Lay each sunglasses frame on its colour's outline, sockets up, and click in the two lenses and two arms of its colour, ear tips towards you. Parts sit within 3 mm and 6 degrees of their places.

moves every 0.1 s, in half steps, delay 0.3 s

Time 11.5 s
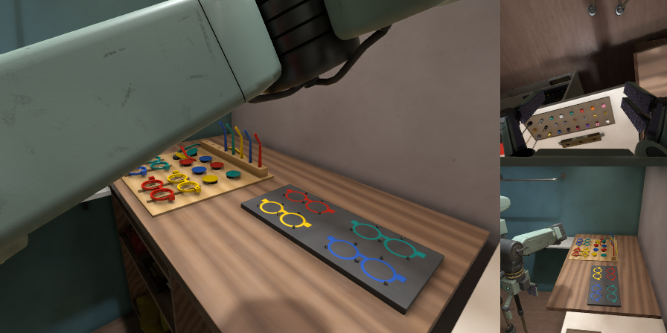C523 R553533234500600500462500593120e509494310

hold
B501502502
B505507508
B509515517
B513522525
B517529532
B520534538
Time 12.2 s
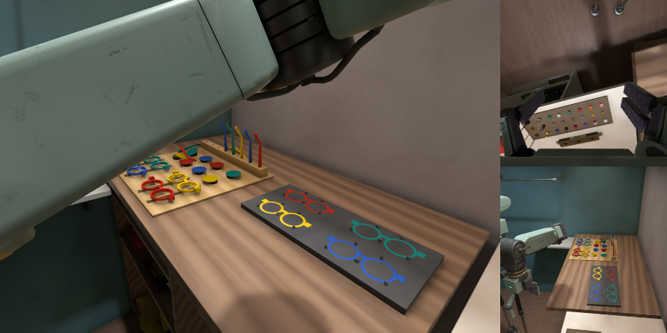C523 R553533241500600500460500592120e508494316

B522538542
B523540545
B524542547
B524541546
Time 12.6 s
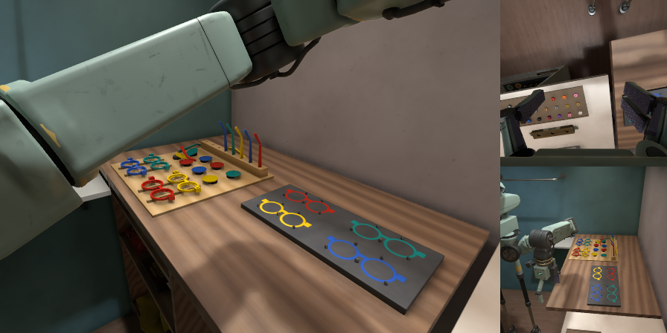C523 R553534274500600500451500587120e500494344

B523539544
B521536540
B518531535
B515525528
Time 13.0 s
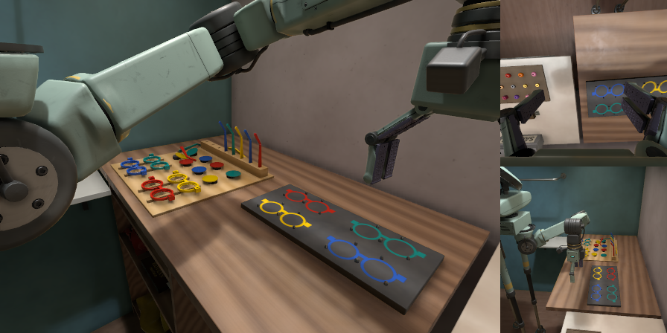C523 R549534315500600500439500579120e487494377

B511518521
B507512513
B503504505
hold
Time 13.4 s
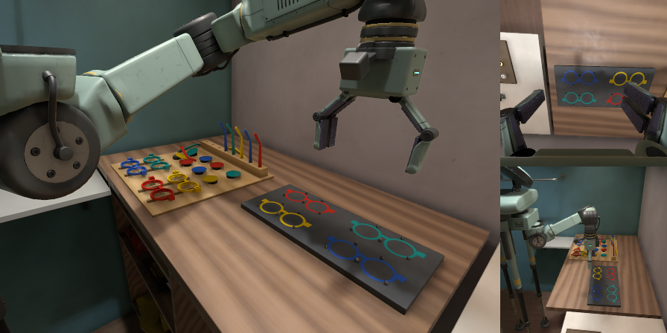C523 R542533342500600500432500574120e475494398

hold
hold
hold
hold
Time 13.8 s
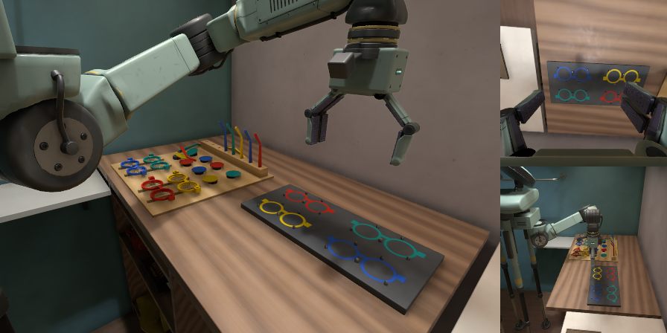C523 R542534344500600500432500573120e474494400

hold
R496500502500498500460
R489502507500494500460
R474506515500488500460
R459510523500480500460
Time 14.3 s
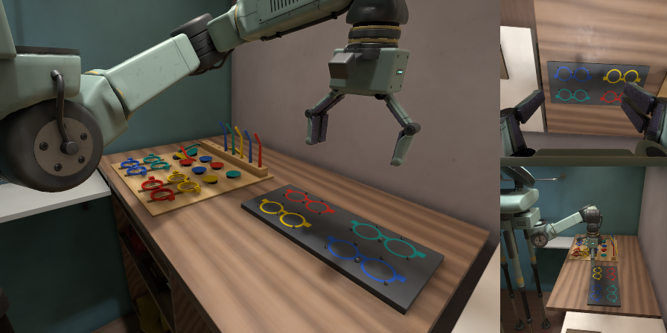C523 R541534344500600500431500573119e474494400

R445512534500472500460
R431514541500466500463
R426516544499464502500
R423516545499464502500
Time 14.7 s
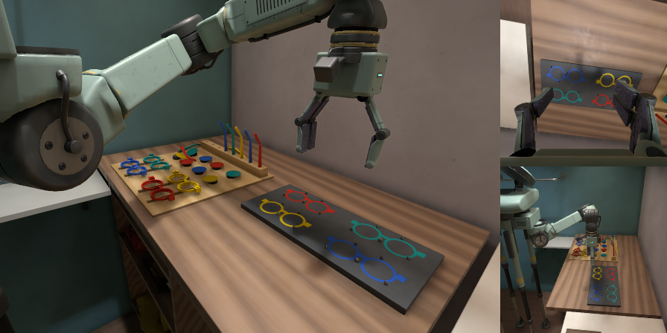C523 R533535349500600500422500562089e464494404

R424518546500462500500
R423518545500462500500
R423516545500462503500
R426516544500464503500
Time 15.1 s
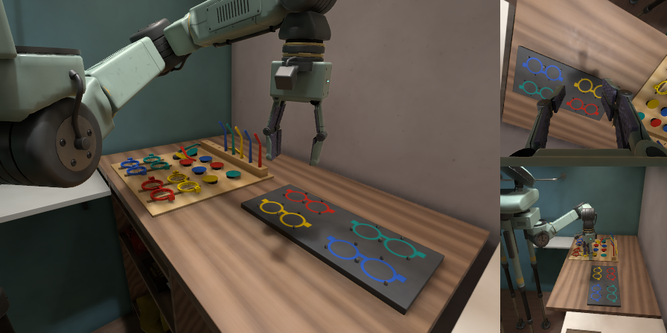C523 R517539359501600500408501539061e444497409

R424516546500462503500
R424518546499462502500
R423518545499462502500e395514479
R423516545502464501500
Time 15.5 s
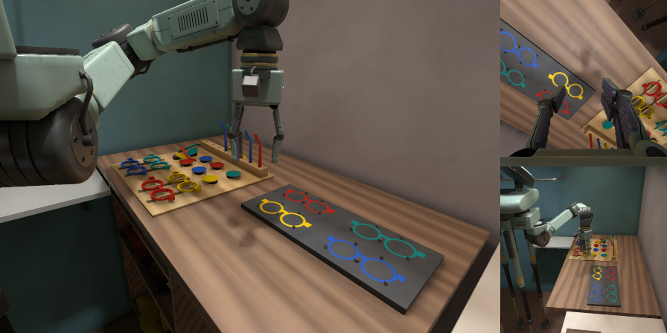C523 R503542367501600500401501516061e428499410

R424516546502464501500
R426516544500462500500e393494446
R423518545499462502500e395484435
R423516545500462503500
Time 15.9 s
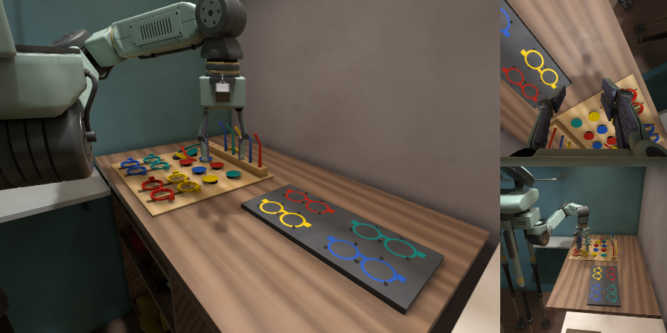C523 R485546378501600500401501484061e400504405

R423518547502462501500
R423518547502462501500
R423516545500462500500
R423516545500462500500e436512433
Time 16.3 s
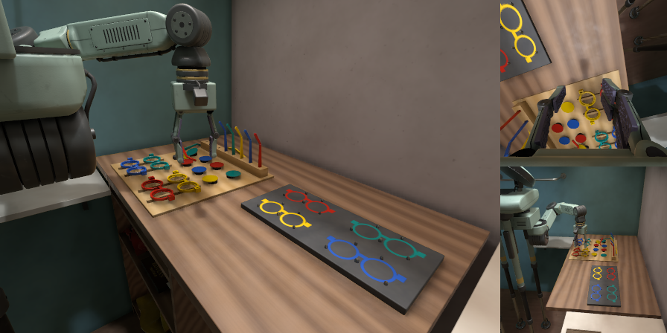C523 R468550388500600500410500457061e379505392

R426518544500462503500e444482426
R426520544500462503500e452480427
R428528541502464501500e458502438
R436534538500470500500
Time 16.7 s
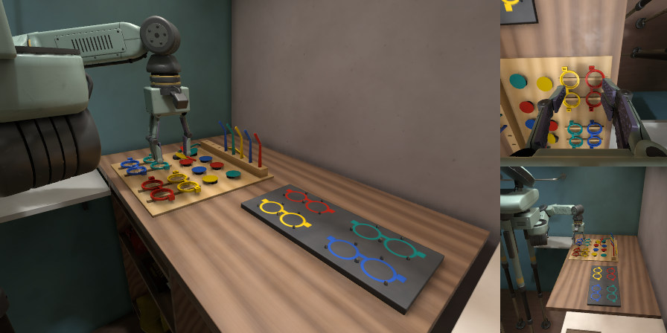C523 R454553396501600500423500436061e368508381

R454538526500478500500
R474536515502488501500
R492526506502496501500
R499518502
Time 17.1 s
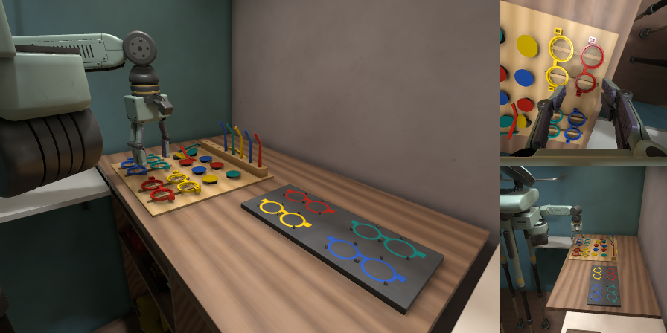C523 R440560405501600499441500419061e359508368

hold
hold
hold
hold
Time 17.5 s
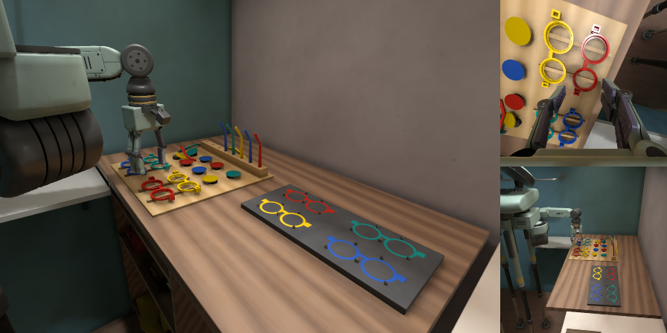C523 R438565406500600500444500417061e357512366

R500504500
R500512497
R500526494
R501538493
R501546496
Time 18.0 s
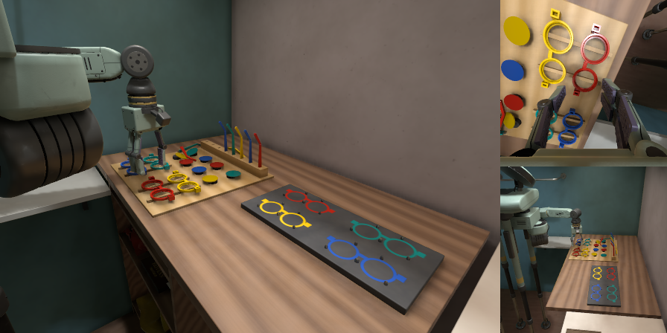C523 R438565406500600500443500418061e357512366

R501542498
R500530497
R501516498500500500488
R502506501
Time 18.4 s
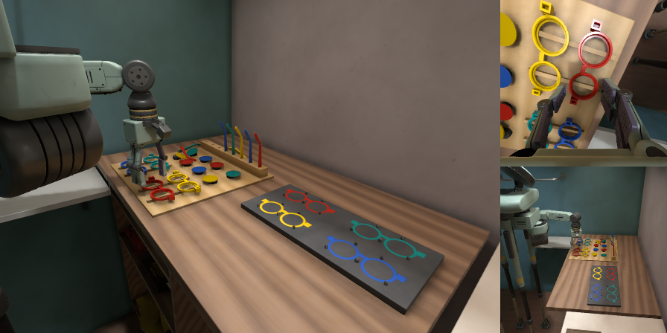C523 R438574405500600500443500418061e356515366

hold
hold
hold
R500500500500500500493
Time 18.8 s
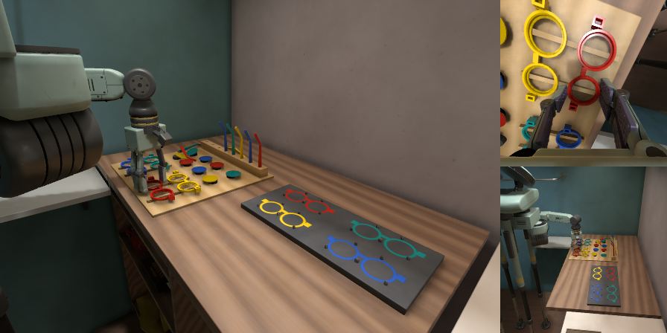C523 R438577405500600500443500418055e356517367

R500500500500500500504
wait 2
R500494500
R502488501
R513474500
R528462498
R559462495
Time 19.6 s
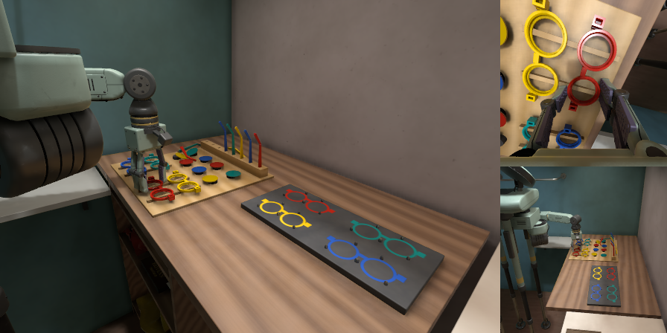C523 R438576405500600500443500418055e356516367

R585472493500498500500
R603482493
R610488491
R611492490
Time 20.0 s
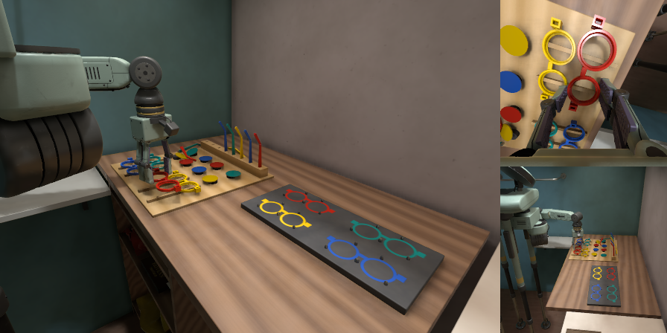C523 R447569404500600500444500417055e364511377

R611492490
R610492491501498498500
R611492492
R610494491
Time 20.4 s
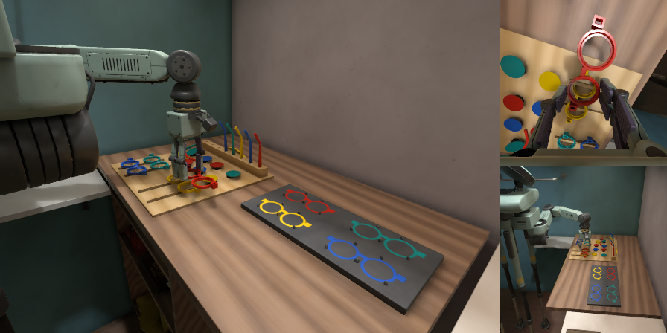C523 R470566402499600500444499417055e383505395

R610494491
R610492491
R611492492
R610494491500498500500
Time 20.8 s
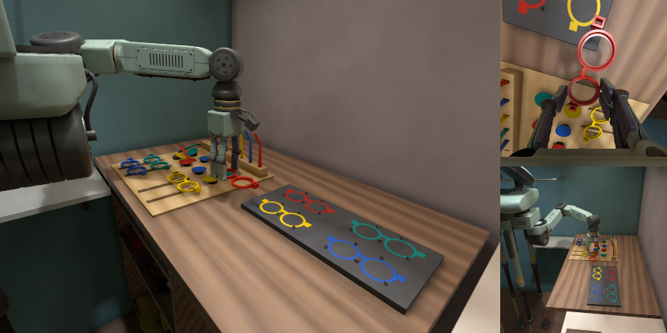C523 R494565400499600500445500416055e407502407

R610498491
R600508493
R580518495
R552528497
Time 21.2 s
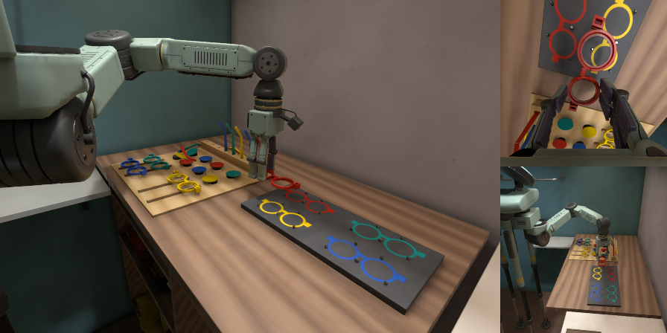C523 R518563398499600500446499416055e432500411

R524532499
R507526501
R502516501
R499508502
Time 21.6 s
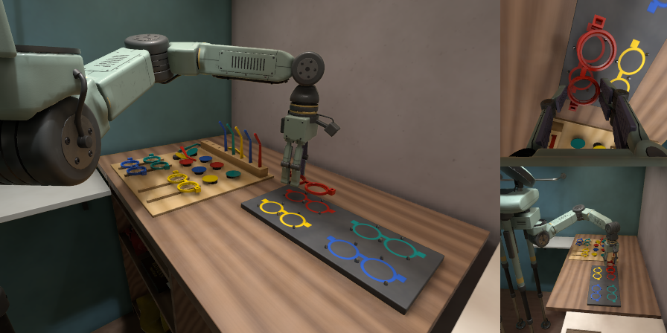C523 R533568396499600500446499416055e445503412

hold
hold
hold
R500504500
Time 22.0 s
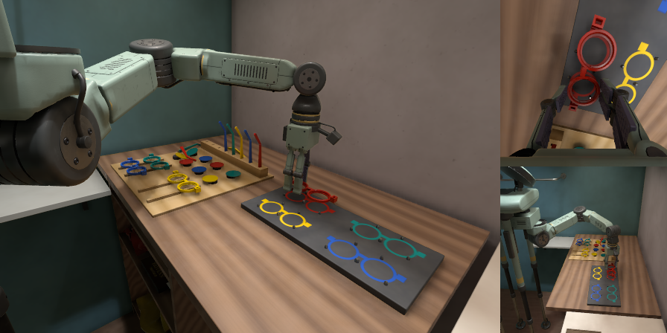C523 R533571396499600500446500416055e445504412

R500508500
R500516500
R502522501501502498500
R502524501
R499520502
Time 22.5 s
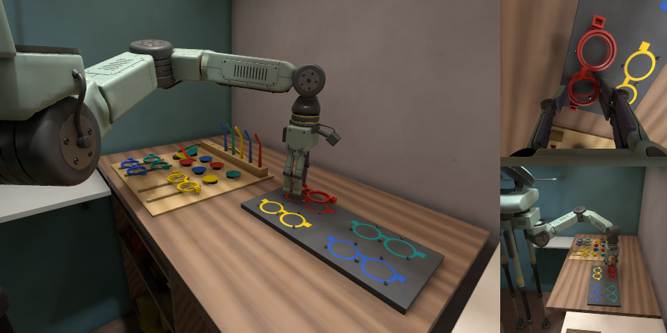C523 R533572397499600500446500416055e445505412

R500514500
R500508500500500500510
R500504500500500500509
hold
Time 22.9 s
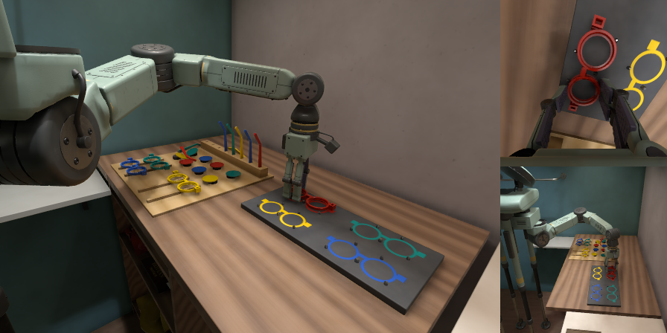C523 R533576397500600500445500416055e445507412

hold
hold
hold
R500494500
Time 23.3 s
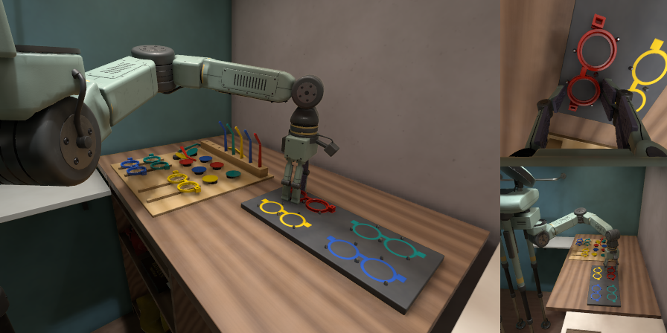C523 R533577397500600500445500416064e445507412

R500488500
R490472502
R476460506
R447458513
R421466519
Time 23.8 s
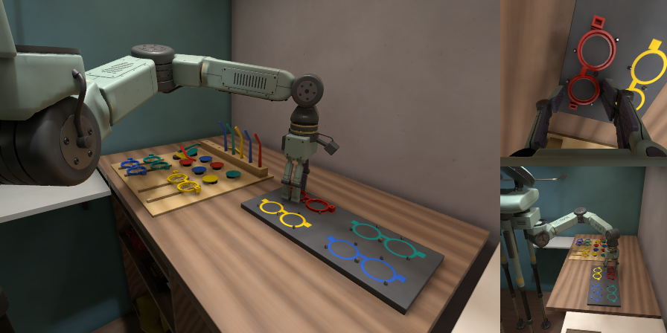C523 R533576397500600500445500416064e445507412

R400476522
R396484524
R394488526
R390490527
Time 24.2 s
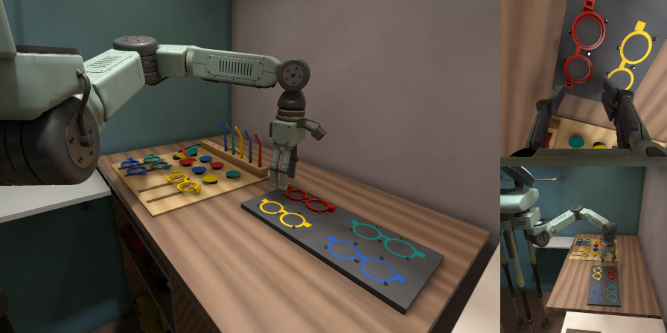C523 R520568400500600501445501416064e428502411

R390488525
R394490523499502502500
R391490526
R391490526499500502500
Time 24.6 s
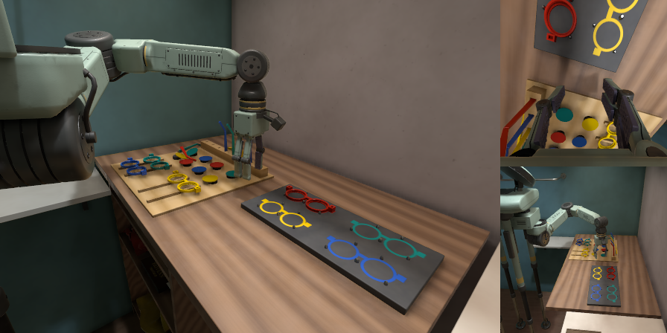C523 R497565406501600501445501416064e404501406

R394490526
R397492525
R397500525
R409508520
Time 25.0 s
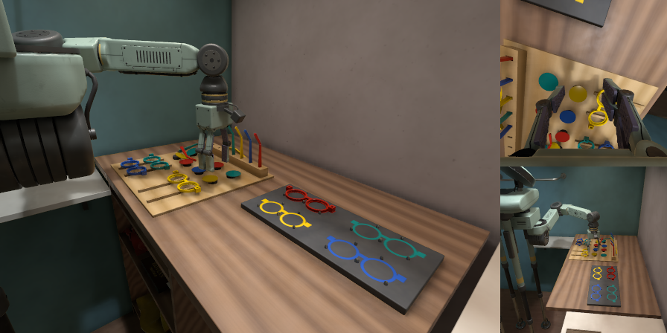C523 R475563411501600500445501417064e383503394

R437522515
R465530510
R486528504
R496518502
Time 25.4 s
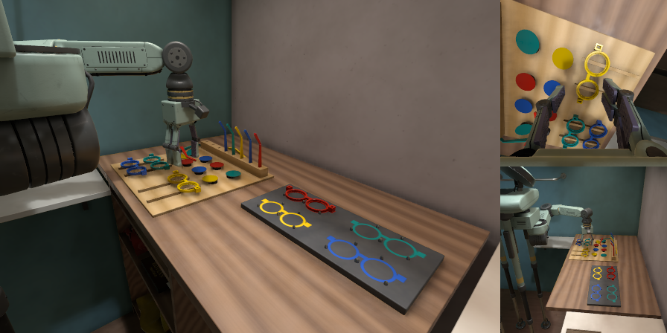C523 R454563416501600500445500417064e369507383

hold
hold
R500500500
hold
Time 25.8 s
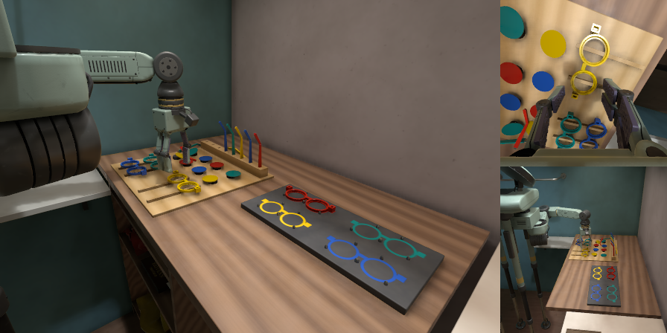C523 R451568417500600500445500417064e368509382

hold
R500504500
R500508500
R500518497
R500528497
R501532498
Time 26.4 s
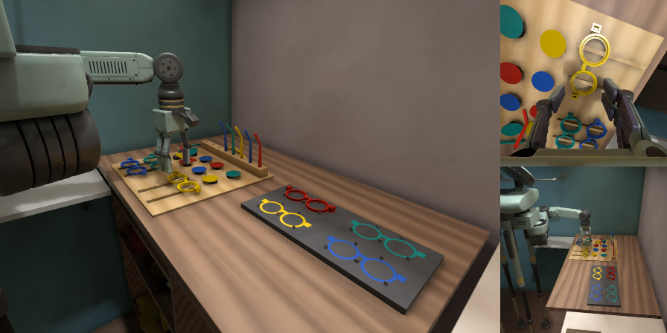C523 R451568417500600500445500417064e368509382

R500532500
R500524500
R500514500500502500485
hold
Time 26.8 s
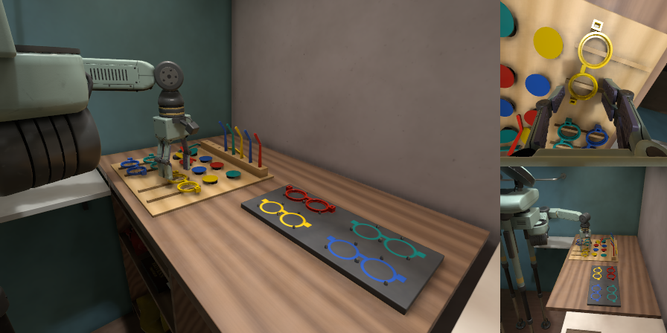C523 R452574416500600500445500417064e368513383

R502500501500500500500
hold
hold
hold
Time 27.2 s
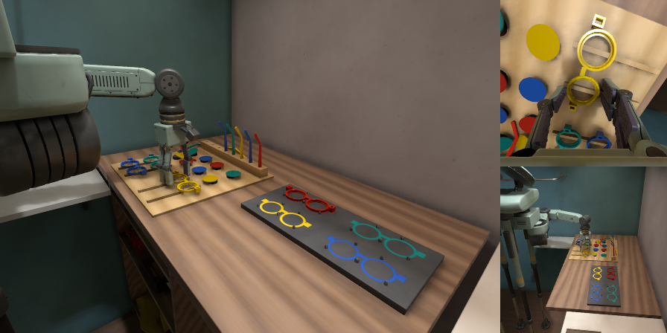C523 R452577416500600500444500417055e368514383

R500500500500500500493
R500500500500500500504
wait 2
R500494500
R501486498
R510472495
R526462488
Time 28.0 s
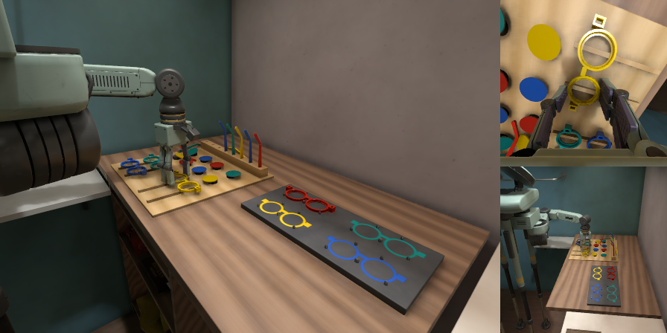C523 R452577416500600500444500417055e368514383

R555464473
R579470460
R591478451
R598486447498498499500
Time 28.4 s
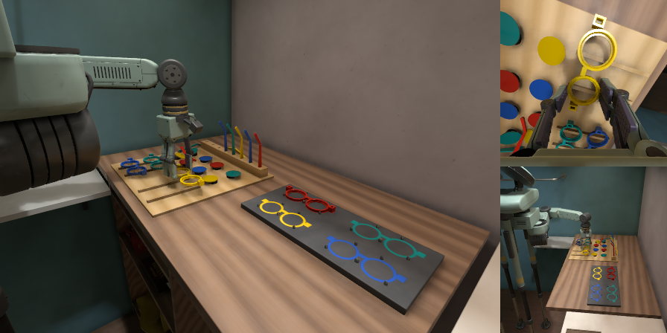C523 R456570414500600500444500417055e369511384

R599490448
R601490449
R599490448
R601490446
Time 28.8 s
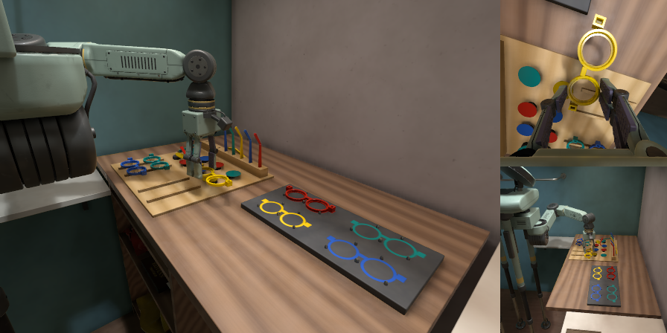C523 R478566402499600500445500416055e388504398

R599492448501498498500
R597494451
R589504454
R576516460498500499500
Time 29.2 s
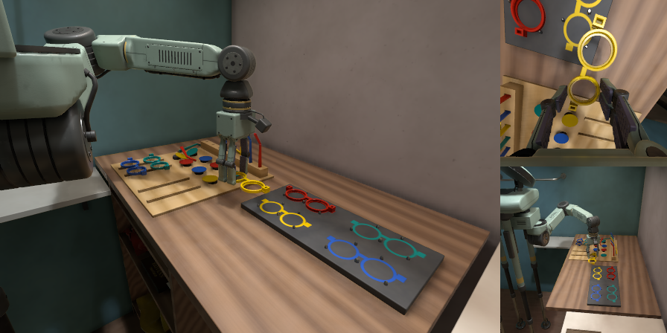C523 R499564391499600500446500416055e411499407

R552526473
R523530488
R505526497
R500518500
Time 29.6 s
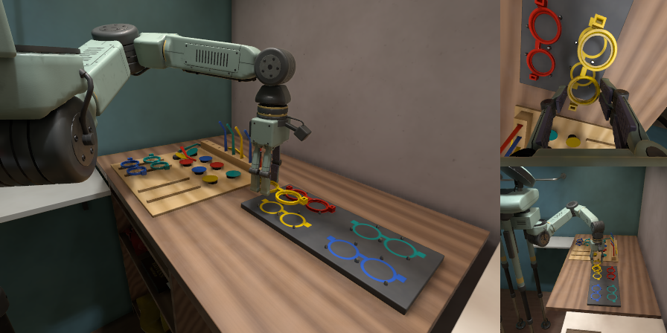C523 R515567382499600500446499416055e430498410

hold
R500502500
R500500500
hold
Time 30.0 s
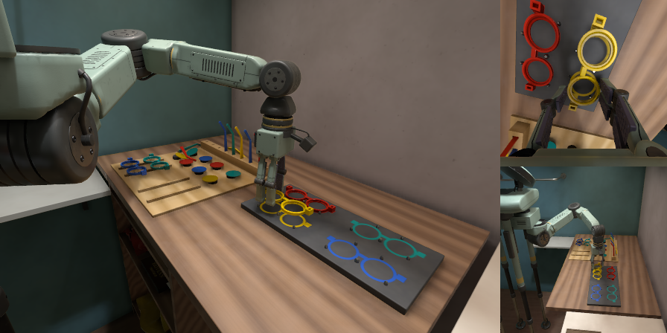C523 R516571382500600500446500416055e431500411

hold
R500502500
R500506500
R500516500
R501524498500502500500
R501524498
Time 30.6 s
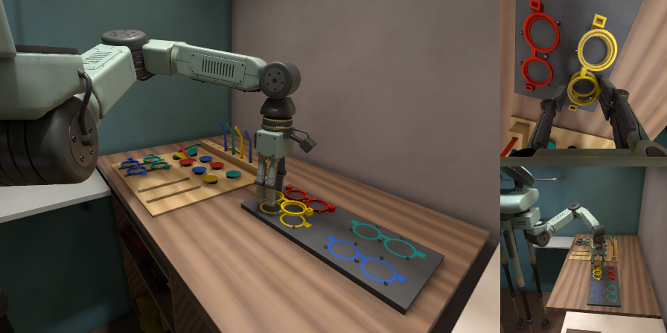C523 R516571382500600500446500416055e431500411

R500520500
R500514500
R500510500500500500510
R500504500500500500509
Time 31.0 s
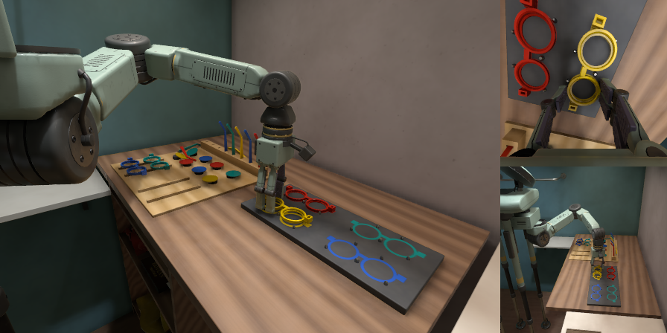C523 R516576382500600500445500416055e432502412

hold
hold
hold
hold
